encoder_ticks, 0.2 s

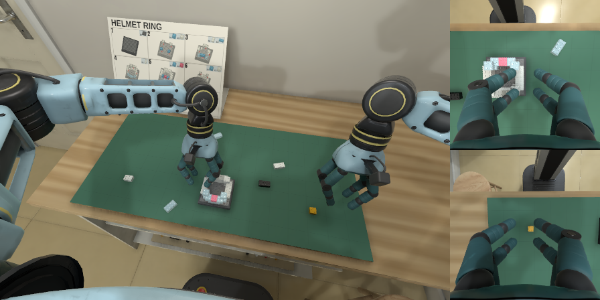R joints 89 56 -92 113 107 -99 -31, 352 -205 931, -37 1 -93, 1 100 1, 27, tips 19 -22 131, 19 21 131, -19 22 131, -19 -22 131. L joints 88 38 -101 102 -75 87 151, 376 121 872, -36 -1 -93, 2 100 -2, 27, tips 19 22 131, 19 -21 131, -19 -18 128, -19 22 131. Torso joints 663. Base. Head 10 53. Camera 122 11 1355, 59 11 -80, 17 -98 0
3066,2682,998,3338,3270,925,1698,27,19,-22,131,19,21,131,-19,22,131,-19,-22,131,3054,2481,898,3212,1200,3039,3768,27,19,22,131,19,-21,131,-19,-18,128,-19,22,131,663,0,0,2048,2162,2656

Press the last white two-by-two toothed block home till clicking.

3068,2682,999,3337,3272,923,1699,27,19,-22,131,19,22,131,-19,23,131,-19,-22,131,3064,2477,900,3211,1214,3066,3771,27,19,21,131,19,-22,131,-19,-28,134,-19,23,131,662,0,0,2048,2163,2655
